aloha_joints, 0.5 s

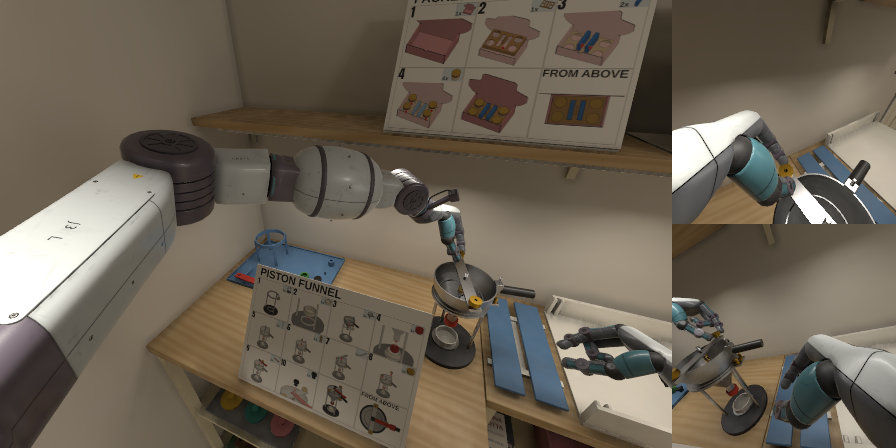R joints 58 100 -80 119 17 1 125, 517 -446 175, 27 71 -65, 93 -36 0, 10, tips 21 37 153, 23 80 154, 8 54 93. L joints 107 14 -106 82 93 -31 52, 733 -256 267, -25 -44 -86, -88 48 1, 10, tips 22 -36 153, 24 -77 155, 9 -55 79. Torso joints 553. Base. Camera 139 9 695, 85 9 -52, 10 -99 0
[1.865, 0.242, -1.853, 1.430, 1.628, -0.533, 0.901, 0.08, 0.022, -0.036, 0.153, 0.024, -0.077, 0.155, 0.009, -0.055, 0.079, 1.004, 1.740, -1.399, 2.081, 0.293, 0.016, 2.178, 0.08, 0.021, 0.037, 0.153, 0.023, 0.080, 0.154, 0.008, 0.054, 0.093, 0.553, 0.000, 0.000, 0.000]

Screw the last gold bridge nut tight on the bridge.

[1.616, 0.134, -1.456, 1.065, 1.999, -0.992, -0.079, 0.00, 0.022, -0.046, 0.151, 0.025, -0.067, 0.152, 0.009, -0.055, 0.079, 1.005, 1.738, -1.403, 2.078, 0.293, 0.018, 2.178, 0.08, 0.021, 0.036, 0.153, 0.023, 0.080, 0.154, 0.008, 0.054, 0.093, 0.553, 0.000, 0.000, 0.000]
